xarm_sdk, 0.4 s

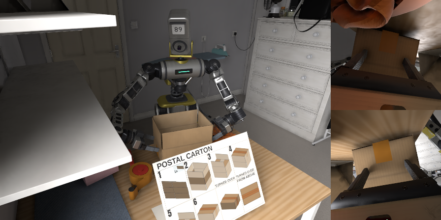R 499 -269 853, -6 89 -46, -100 -7 0, 100. L 485 28 854, 6 -89 -46, 100 7 0, 100. Base. Camera 1409 -388 1495, -88 18 -44, 21 98 -2
right.set_servo_cartesian([499.1, -269.3, 852.8, 179.7, 62.9, -86.3])
right.set_gripper_position(773)
left.set_servo_cartesian([484.6, 27.6, 854.4, 179.7, 62.6, 93.7])
left.set_gripper_position(774)
base.move(0.0, 0.0, 0.0)

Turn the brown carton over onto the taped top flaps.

right.set_servo_cartesian([502.7, -281.1, 838.1, 179.8, 54.2, -86.4])
right.set_gripper_position(772)
left.set_servo_cartesian([481.5, 36.6, 839.9, 180.0, 54.1, 93.9])
left.set_gripper_position(773)
